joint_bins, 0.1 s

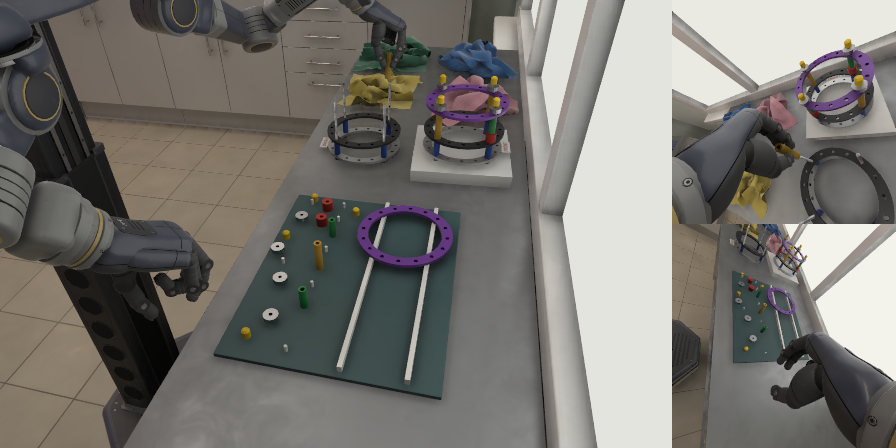R joints 88 65 -55 100 98 -102 -46, 367 -374 218, 0 0 -100, 57 82 0, 33, tips 14 23 125, 24 71 125, 6 71 126, -10 40 66, -21 39 59. L joints 71 67 -60 101 43 -95 40, 492 422 210, 0 0 -100, -86 -50 0, 4, tips 15 -36 124, 25 -54 126, 6 -56 125, -10 -43 56, -22 -42 51. Torso joints 665. Base. Camera 675 -721 641, -22 76 -62, 97 24 -4

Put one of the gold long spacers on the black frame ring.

128 128 128 128 128 128 128 86 128 128 128 128 128 128 128 128 128 128 128 128 128 128 128 130 125 127 127 126 131 126 0 127 130 129 128 128 128 128 128 128 128 128 128 128 128 128 128 128 128 128
